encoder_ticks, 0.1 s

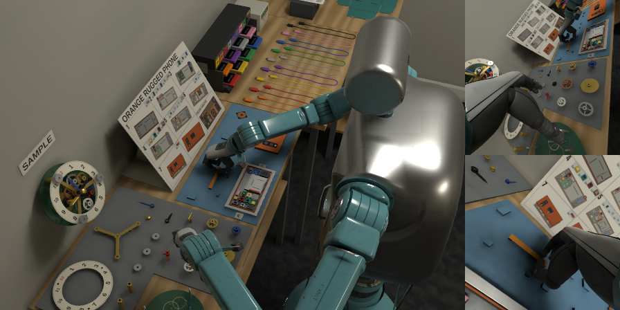R joints 38 22 -53 96 8 -76 54, 519 -109 -1, 0 0 -100, 100 -1 0, 0, tips 18 35 106, 19 56 107, 6 44 71. L joints 22 73 -20 123 76 -59 -3, 422 302 150, 0 0 -100, -77 64 0, 96, tips 15 12 123, 21 -106 124, 4 -106 125. Torso joints 318. Base. Camera 88 891 1253, 24 -64 -73, -94 -34 -1
2481,2295,1448,3145,2141,1185,2661,0,18,35,106,19,56,107,6,44,71,2300,2878,1824,3445,2914,1376,2013,96,15,12,123,21,-106,124,4,-106,125,318,0,0,2048

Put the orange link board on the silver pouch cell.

2481,2295,1448,3144,2141,1186,2662,0,18,36,106,19,55,106,6,44,69,2300,2878,1824,3445,2914,1376,2013,96,15,12,123,21,-106,124,4,-106,125,318,0,0,2048
